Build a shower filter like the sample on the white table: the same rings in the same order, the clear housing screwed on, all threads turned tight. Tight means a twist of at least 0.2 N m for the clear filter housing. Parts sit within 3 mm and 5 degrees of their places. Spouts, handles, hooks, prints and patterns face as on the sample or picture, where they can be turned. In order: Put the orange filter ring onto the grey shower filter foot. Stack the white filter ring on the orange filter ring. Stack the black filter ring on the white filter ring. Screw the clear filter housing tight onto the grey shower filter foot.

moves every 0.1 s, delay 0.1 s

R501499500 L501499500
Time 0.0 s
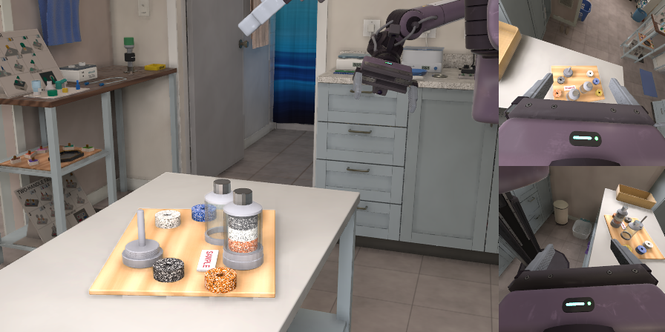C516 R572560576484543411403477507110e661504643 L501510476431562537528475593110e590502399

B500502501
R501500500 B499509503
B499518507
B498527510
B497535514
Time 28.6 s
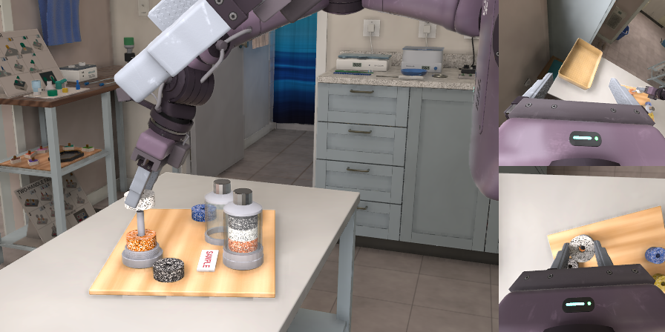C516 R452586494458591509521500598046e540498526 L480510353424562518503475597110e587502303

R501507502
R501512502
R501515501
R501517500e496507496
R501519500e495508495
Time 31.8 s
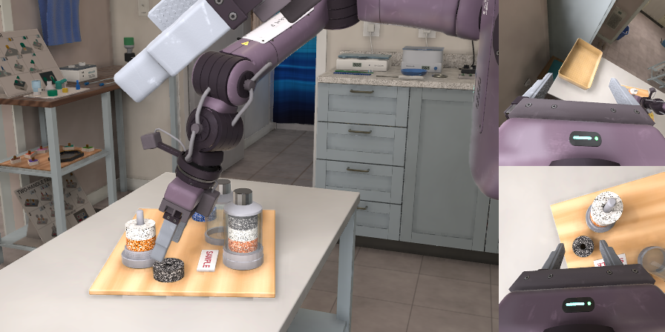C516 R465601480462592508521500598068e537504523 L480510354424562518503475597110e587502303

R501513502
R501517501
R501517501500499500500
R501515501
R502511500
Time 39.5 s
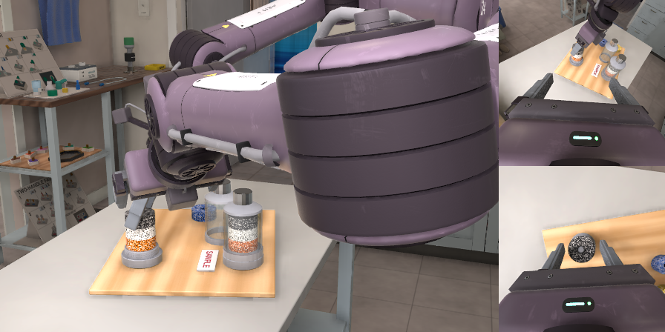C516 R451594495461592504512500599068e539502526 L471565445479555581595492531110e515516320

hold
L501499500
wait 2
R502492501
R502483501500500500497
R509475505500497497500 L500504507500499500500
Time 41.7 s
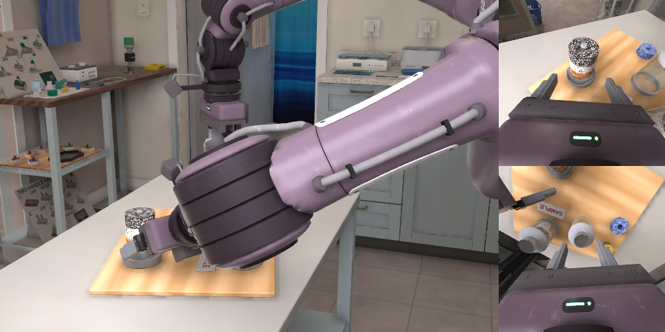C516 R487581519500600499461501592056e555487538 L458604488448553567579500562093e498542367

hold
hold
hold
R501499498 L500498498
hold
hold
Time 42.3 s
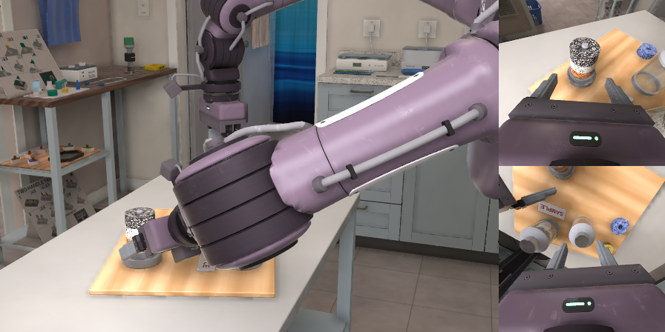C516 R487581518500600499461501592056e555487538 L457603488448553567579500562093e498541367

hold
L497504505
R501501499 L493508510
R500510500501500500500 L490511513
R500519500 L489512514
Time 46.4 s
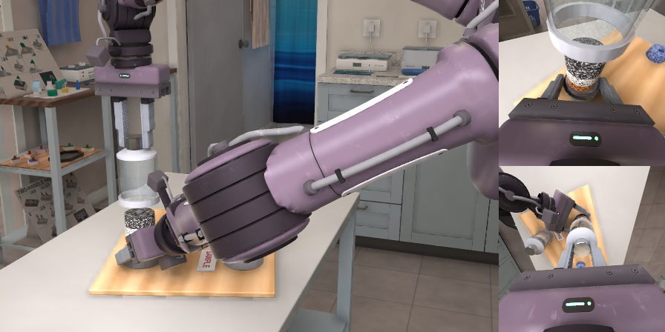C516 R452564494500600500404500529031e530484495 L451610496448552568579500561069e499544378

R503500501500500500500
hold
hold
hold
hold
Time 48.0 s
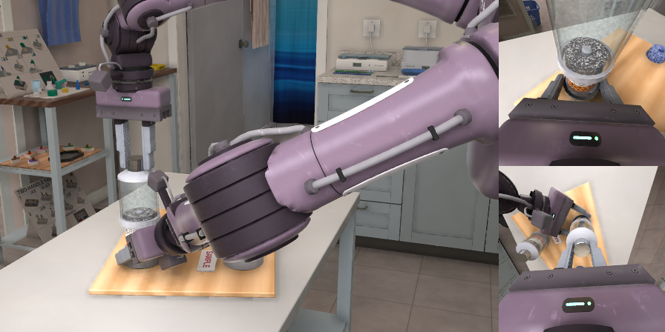C516 R453575494500600500404500529031e529489498 L451610496448552567579500561069e499544378

R502523499
R502519500
R503513500
R503509500500504500500
R503505500500522500500
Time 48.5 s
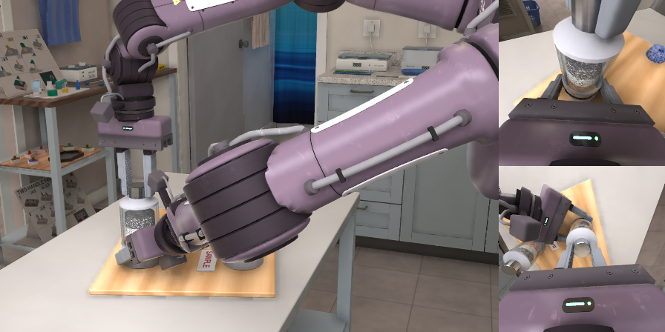C516 R453584494500600500405500532031e528496499 L451610496448552567579500561069e499545378

R503502500500541500500
R502502500500551500500
R502502500500553500500
R502502500500553500500e497511494
R502502500500552500500e498505495
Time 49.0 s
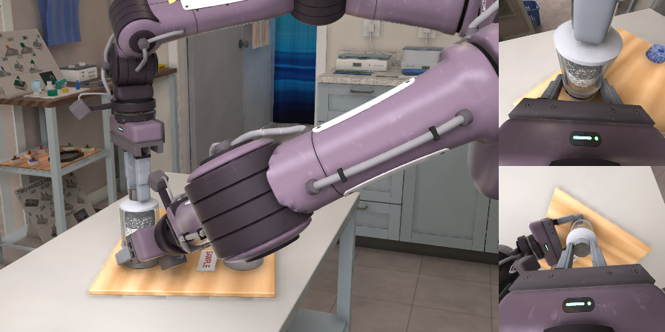C516 R453584494500600500465500594031e527501499 L451610496448552568579500561069e499545378

R502502500500552500500
R502502500500553500500e498505497
R502502500500553500500e499501497
R502502501500552500500
R502502501500553500500e498505498
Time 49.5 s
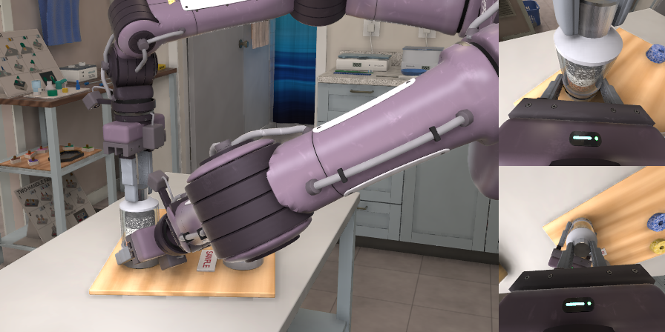C516 R453584494500600500558500581031e527501498 L451610496448552568579500561069e499545378

R502502501500553500500
R502502501500552500500e498504497
R503502500500553500500e499503499 L501500499
R503502501500553500500e499503499
R502502501500553500500e499502496
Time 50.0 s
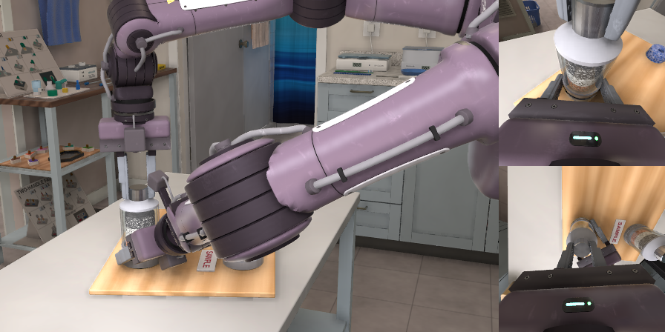C516 R453584494500600500600500495031e527501499 L451610496448552568579500561069e499544378

R503502501500553500500
R503502501500552500500e499504497
R503502501500553500500
R503502501500553500500e499504497
R503502501500553500500e499503498
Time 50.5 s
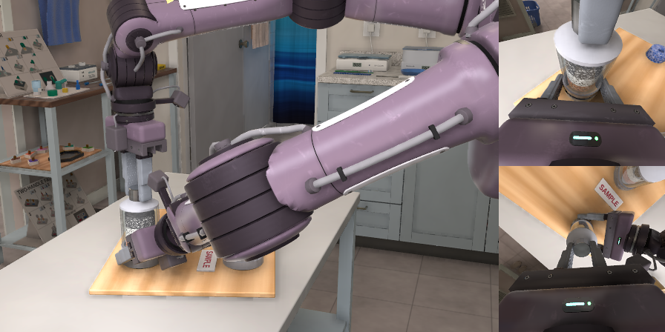C516 R453584494500600500551500414031e527501499 L451610496448552568579500561069e499544378

R503501501500552500500e499504497
R503502501500553500500e499504497
R503501500500553500500e499503496
R503501500500553500500
R503501500500549500500e498510494
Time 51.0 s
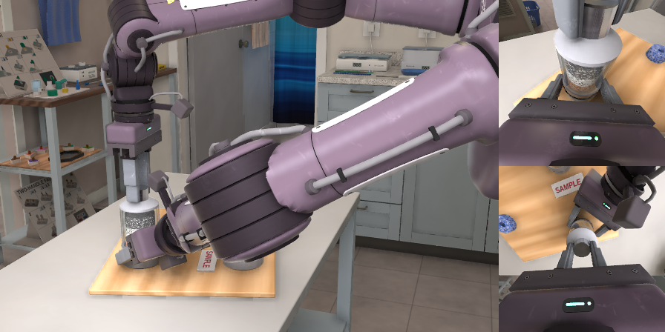C516 R453584494500600500456500410031e527502499 L451610496448552568579500561069e499544378

R503501501500530500500
R503501500500511500500
hold
hold
R503502500500500500511
hold
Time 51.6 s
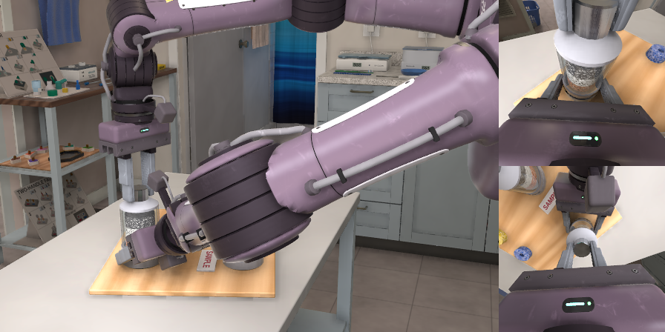C516 R453585494500600500433500426031e526503498 L451610496448552568579500561069e499545378

hold
hold
R503501500
hold
R503498500500496500500
R503499500500478500500
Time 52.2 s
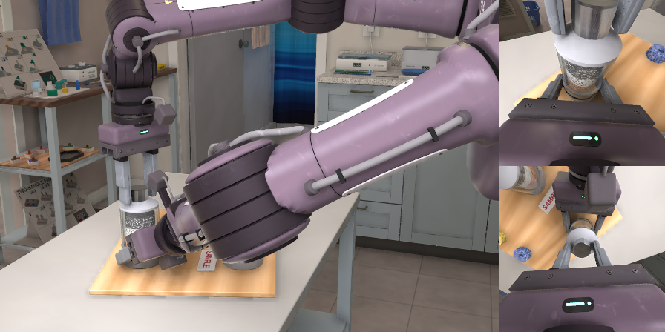C516 R452585494500600500434500425042e526503498 L451610496448552568579500561069e499545377

R503499499500459501500
R504499499500451500500e501489500
R504499500500450500500e501489498
R503499500500450500500
R502500501500449500500
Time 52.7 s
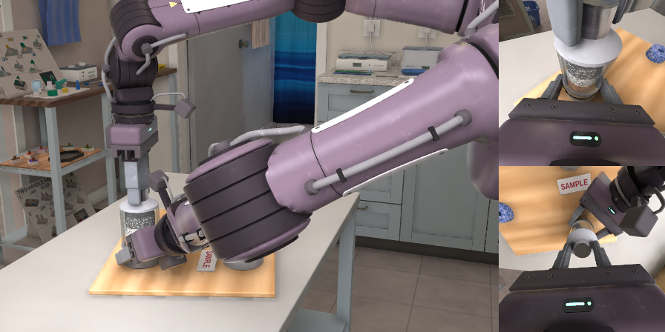C516 R453585494500600500508500400042e527497499 L451610496448552568579500561069e499545377

R502500500500449500500e499500497
R502499499500449501500e498505496
R502499500500450501500e498506496
R502500500500449500500e498505496
R503500500500449500500e498505495
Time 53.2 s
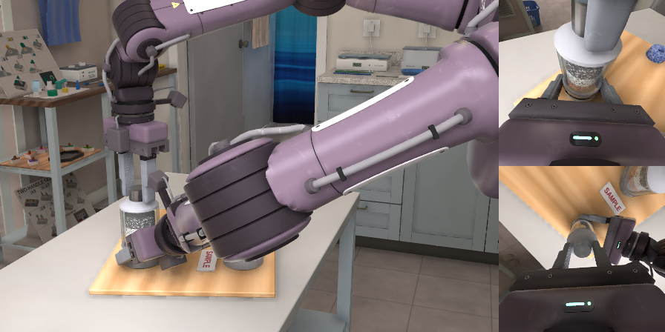C516 R453585495500600500586500450042e527497499 L451610496448552568579500561069e499544377

R502499500500449500500
R503500500500449500500e499502497
R502499499500449501500e499505498
R502499500500449500500e498506496
R502499500500449500500e498504495
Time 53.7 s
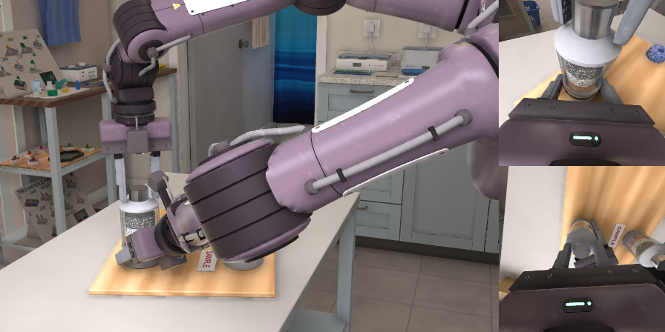C516 R453585494500600499590500543042e528497499 L451610496448552568579500561069e499545377

R502499500500449500500e498504496
R502499500500449501500e498505496
R502500500500449501500e499503497
R503500500500449500500e498505495
R503499500500449500500
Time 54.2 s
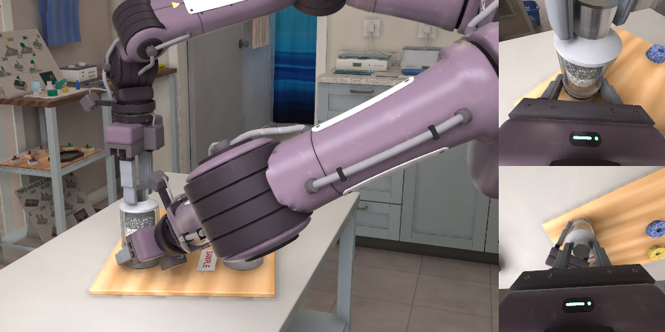C516 R453585494500600500515500599042e528497499 L451610496448552568579500561069e499545377

R502499499500449500500e498504495
R502500500500449500500e498506496
R502500500500453500500e498505496
R502499501500471500500
R502499500500490500500
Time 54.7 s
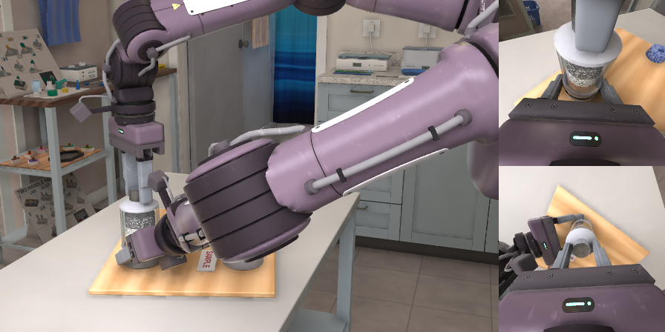C516 R453585494500600500432500573042e527496499 L451610496448552568579500561069e499544377

hold
R503500499500500500492
R503500499
hold
R502499500
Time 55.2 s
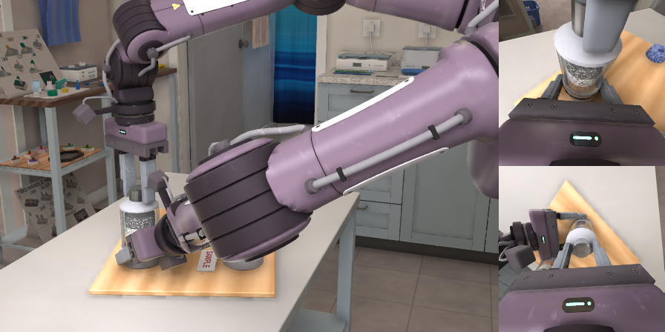C516 R453585494500600500429500570042e528496499 L451610496448552568579500561069e499544377

hold
R502499500500500500492
hold
hold
R502500500500504501500
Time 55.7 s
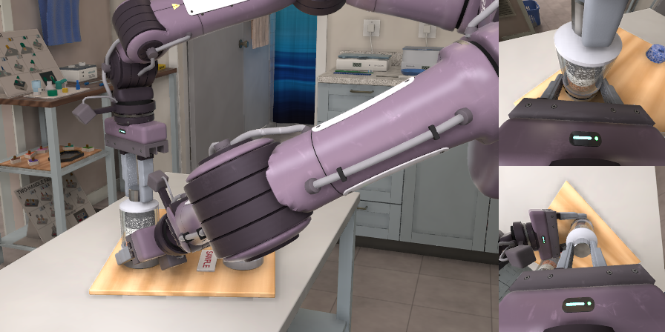C516 R453585494501600500429501570031e527496499 L451610496448552568579500561069e499544378

R502500500500523501492
R502500500500543500500
R502500500500552500500
R502500501500554500500
R502500501500554500500e497510496
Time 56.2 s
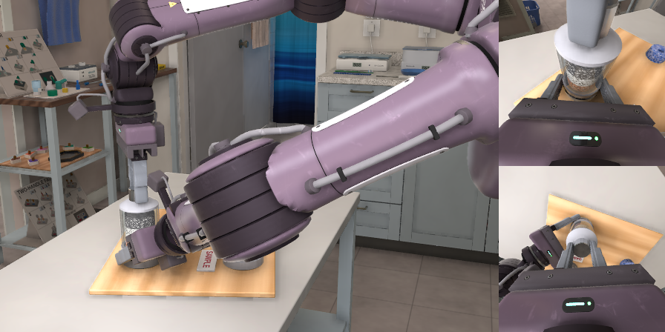C516 R453585494501600500486500599031e527501498 L451610496448552568579500561069e499544378

R502500501501554501500e499504498
R502500501501554500500e498503496
R502500501500555500500e499502495
R502500501501554500500e498503496
R502500501501554500500e498503496
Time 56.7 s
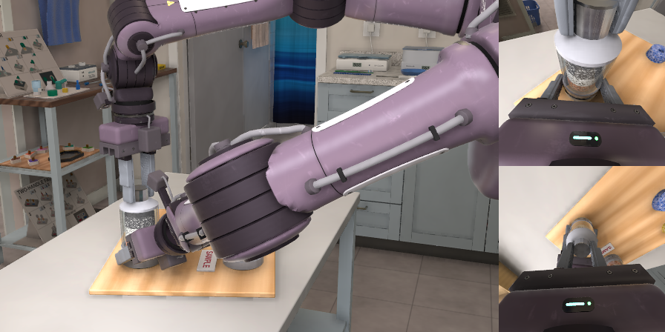C516 R453585494500600499578500563031e527501499 L451610496448553567579500561069e499544378

R503500501501554500500
R503500501501554500500e498505496
R503500501500554500500e500499496
R503500501500554500500
R503500501501554500500e498504495
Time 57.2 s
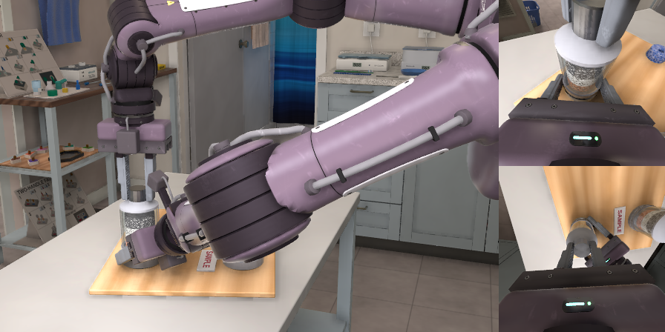C516 R452585494500600499594500466031e527502499 L451610496448552567579500561069e499545377

R503500501500554500500e499502496
R503500501500554500500e499502495
R503500501500554500500e499503494
R503500501500554500500e499503494
R503500501500554500500
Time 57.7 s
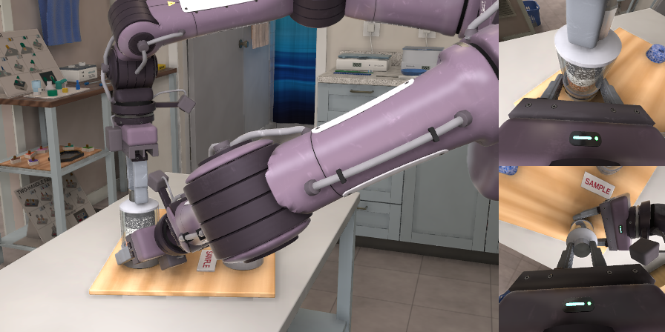C516 R452585494500600500520500402031e527501499 L451610496448552568579500561069e499545378

R504500500500554500500e499505495
R503500500500554500500e498506495
R503500500500554500500
R503500500500550500500
R503500500500531500500
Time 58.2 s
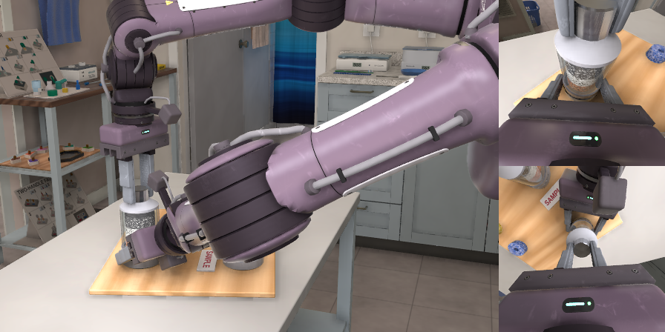C516 R452585494500600500427500432031e526505498 L451610496448552568579500561069e499545377

R503500500500511500500
hold
hold
R503500500500500500511
hold
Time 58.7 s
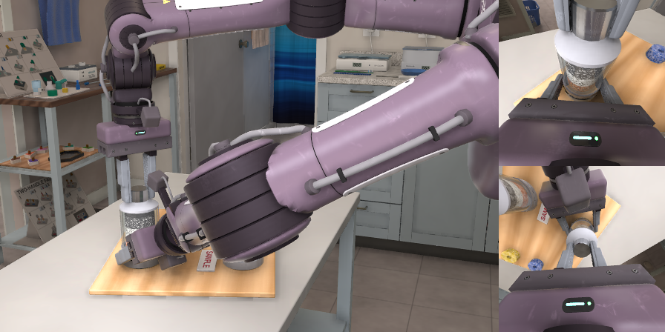C516 R452585494501600500416500446031e526505496 L451610496448552568579500561069e499544378

hold
hold
hold
hold
R504499499500496501500
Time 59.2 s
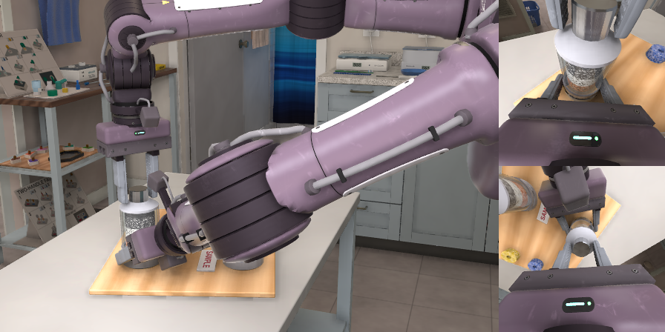C516 R452585495501600500416501447042e526506496 L451610496448552568579500561069e499545377

R504499499500477501500
R504499500500457500500e500493500
R504499499500449500500e501490498
R503499500500447500500
R503499500500447500500
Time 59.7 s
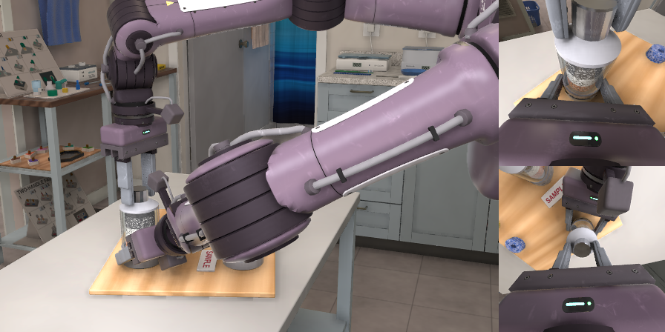C516 R453585494500600500464500407042e527500499 L451610496448552568579500561069e499545377

R503499500500447500500
R503499500500447500500
R502499500500447500500e499499496
R502500500500447500500
R502500500500447500500e498505496
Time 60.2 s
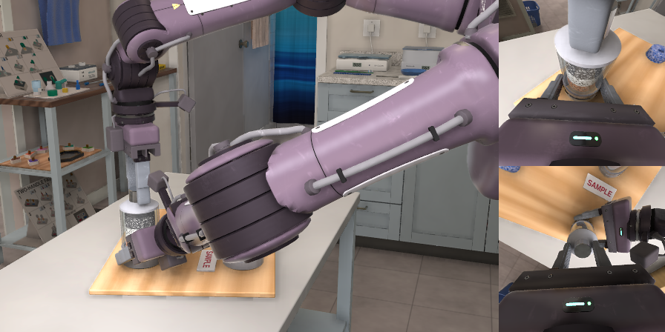C516 R453585494500600500560500420042e528496499 L451610496448552568579500561069e499544377

R502499500500447500500e498506497
R502500500500446500500e498506496
R503500499500446500500e498505495
R503499499500447500500e499503498
R502499500500447500500e499502498
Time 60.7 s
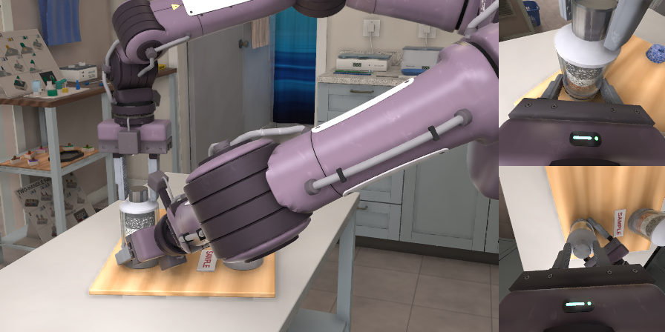C516 R453585494500600500600500510042e527497499 L451610496448552568579500561069e499545377

R502499500500447500500e498505496
R502499500500447500500
R502500500500447500500e499502497
R502499500500446501500e498506496
R502500500500447500500e498506497
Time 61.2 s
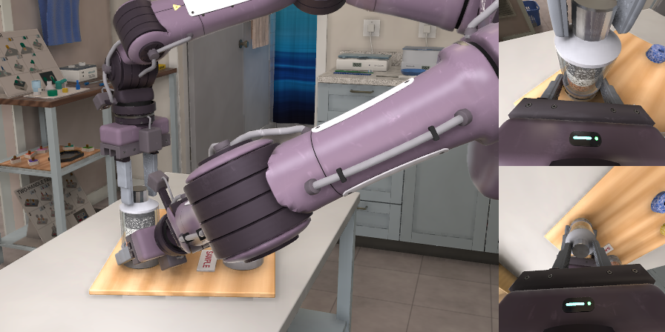C516 R453585494500600500544500590042e528497499 L451610496448552568579500561069e499544377

R502500500500447500500e498505495
R502499499500446500500e498505495
R502499500500447500500e499502497
R503500500500450500500e499502497
R502499500500469500500
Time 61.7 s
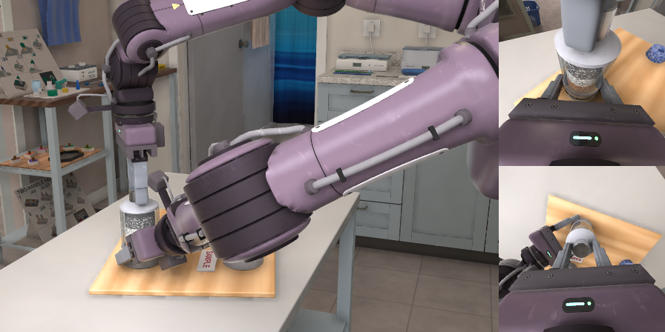C516 R453585494500600500448500585042e528496499 L451610496448552568579500561069e499545377

R502499500
R502499500500499500500
R503499500500500500492
hold
hold
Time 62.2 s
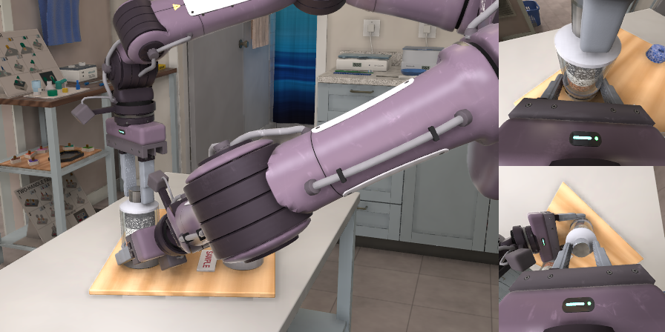C516 R453585494500600500433500574042e528496499 L451610496448552568579500561069e499545377

R502500500
R502500500500500500492
hold
hold
hold
R502500500500504500492
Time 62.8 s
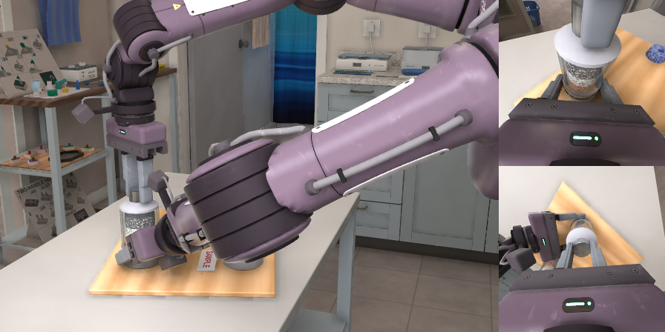C516 R453585494500600500433500574031e528496499 L451610496448552568579500561069e499545377

R502500500500523500500
R502500500500543500500
R502500500500552500500
R502500500500554501500
R502500500500554501500e498511497
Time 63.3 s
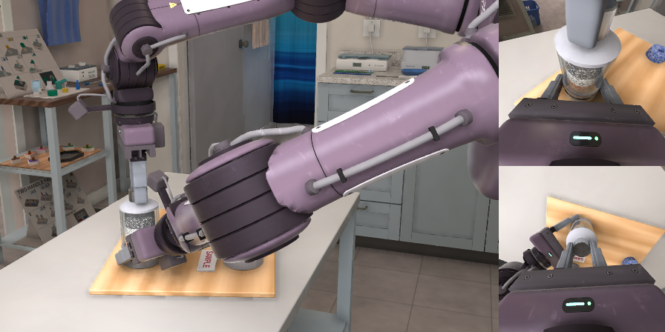C516 R453585494501600500491500600031e527501499 L451610496448552568579500561069e499545377

R502500501500554500500e498505495
R502500501500554500500e499501495
R502500501501554500500
R502500501500554500500e498506496
R502500501501554501500e500500497
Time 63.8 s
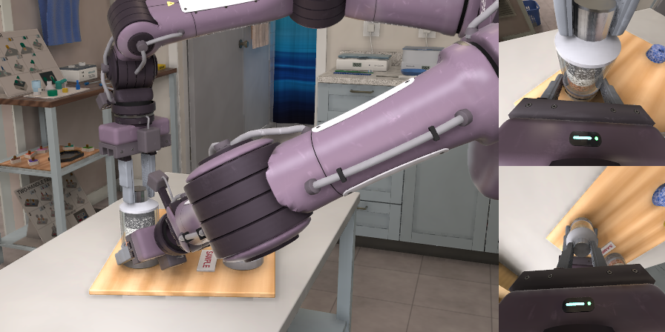C516 R453585494501600499581500559031e526502498 L451610496448553568579500561069e499544378

R502500501501554500500e498501497
R502500501501554500500e498503496
R503500502501555500500e498505497
R503500502500554500500e499503497
R503500502500554500500
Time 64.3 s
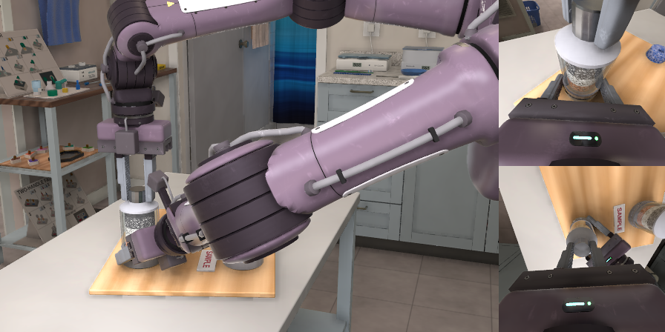C516 R452585494500600499592500461031e527501499 L451610496448552568579500561069e499544378

R503500501501554500500e498504495
R503500501501555500500e499501495
R504500501500554500500e500502496
R504500501500554500500e499505496
R504500501500554500500e499503495
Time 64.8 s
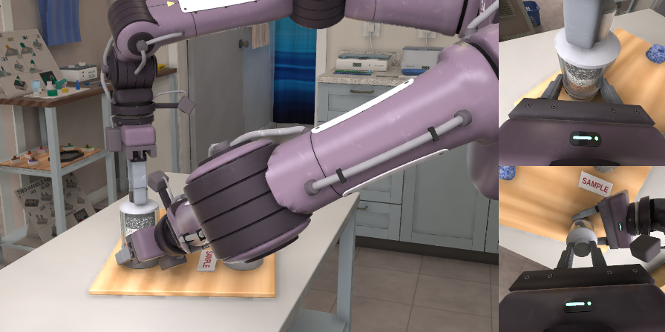C516 R452585494500600500514500401031e527502499 L451610496448552568579500561069e499545377

R504500501500554500500e499503495
R503500500500554500500e498507494
R503500500500554500500
R503500500500550500500
R503500500500532500500
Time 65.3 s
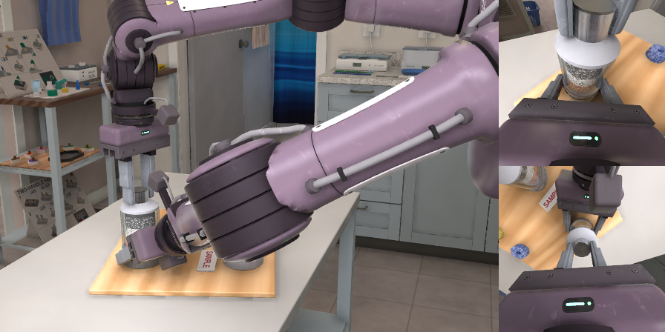C516 R452586494500600500423500436031e526504498 L452610496448552568579500561069e499544378

hold
hold
hold
R503500500500500500511
hold
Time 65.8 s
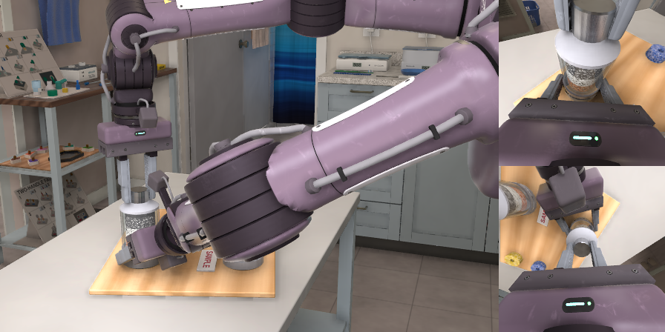C516 R452586495500600500413500451031e526505498 L452610496448552568579500561069e499544378

hold
hold
hold
hold
R504499499500488500500
R504499499500468500500e500495499
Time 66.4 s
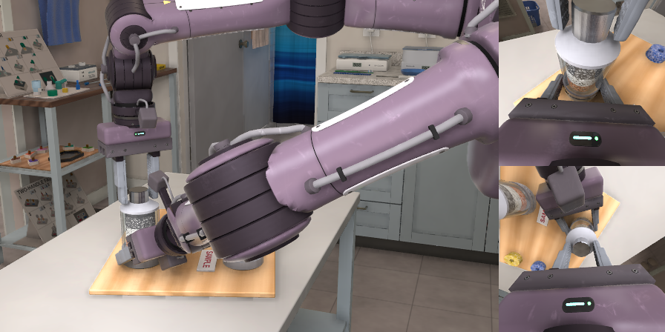C516 R452586495500600500414500449042e526505498 L452610496448552568579500561069e499544377

R503499499500455500500e500491500
R503499500500451500500
R503499500500450500500
R503500500500450500500
R502499500500450500500
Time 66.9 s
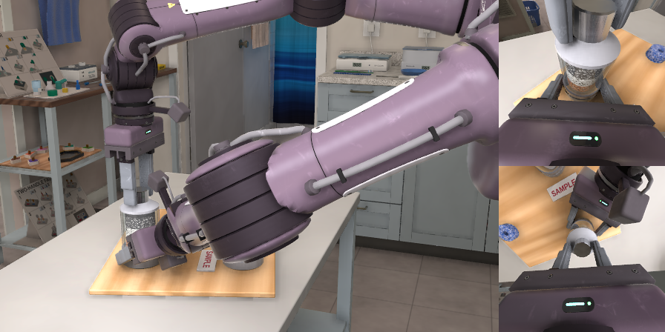C516 R453586494500600500483500402042e527499499 L452610496448552568579500561069e499545377

R502499500500450500500
R502499500500450501500e500498499
R503500500500450500500e499503499
R503500500500450500500e498506496
R502499500500450500500e498506496
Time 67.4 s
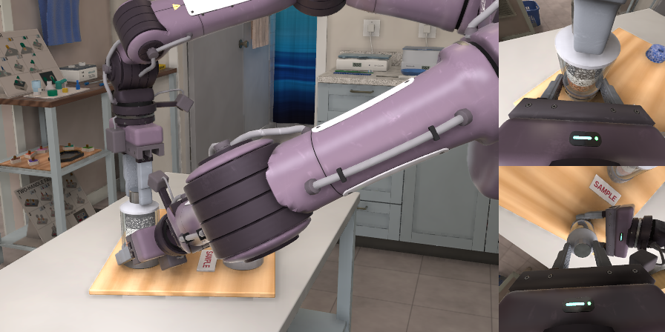C516 R453586494500600500570500429042e527497499 L452610496448552568579500561069e499545377

R502499500500450500500
R502500499500450500500e498504495
R502499500500450500500e498505496
R502500500500450500500e498506497
R502500500500450500500
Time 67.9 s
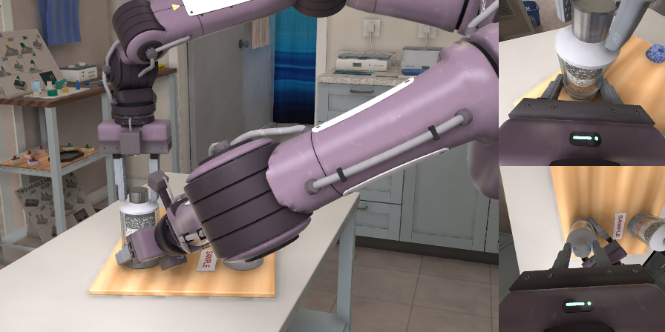C516 R453585494500600500599500516042e527497499 L452610496448552568579500561069e499545377

R502499500500450500500e499502497
R502499500500450501500e499505498
R502499500500450500500e498506497
R503499500500450500500e498504495
R502499499500449500500e498504496
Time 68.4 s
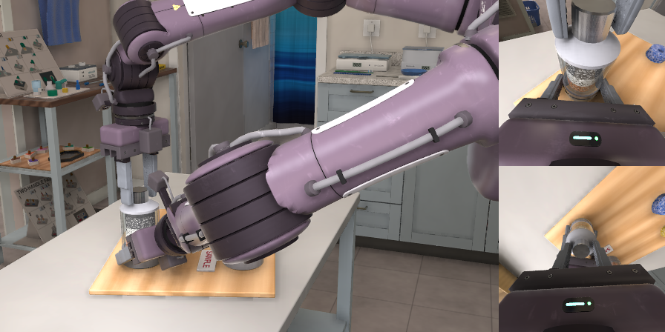C516 R453585494500600500544500590042e527497499 L452610496448552568579500561069e499545377

R502500500500450500500e498505496
R502500500500450500500e498505496
R502500500500461500500
R502499500500481500500
hold
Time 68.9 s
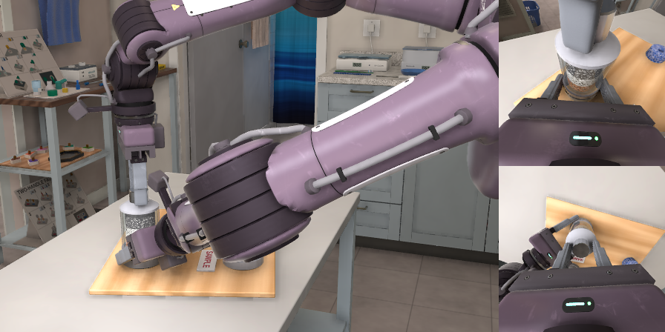C516 R453586495500600500464500593042e527496499 L452610496448552568579500561069e499544377

hold
R503500499500501500492
hold
R502499500
hold
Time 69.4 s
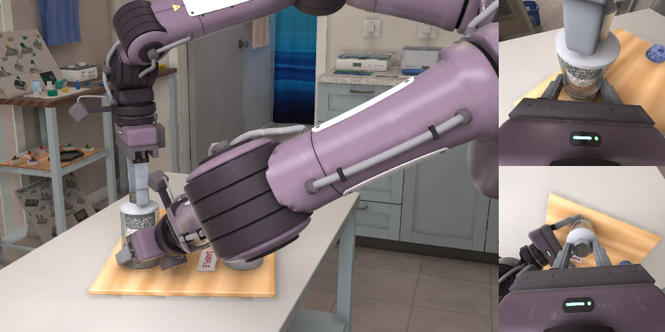C516 R453585494500600500463500593042e527496499 L452610496448552568579500561069e499544377

hold
R502500500500500500492
hold
hold
R502500501500512501492
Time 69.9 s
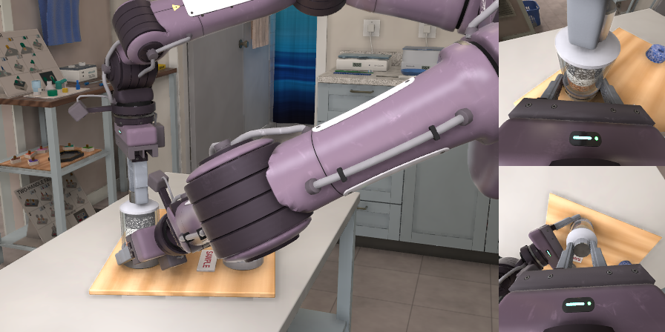C516 R453585494501600500463500593031e527496499 L451610496448552568579500561069e499544378

R502500500500533501500
R502500500500548500500
R502500501500553500500
R502500501500553500500
R502500501500553500500e498506495
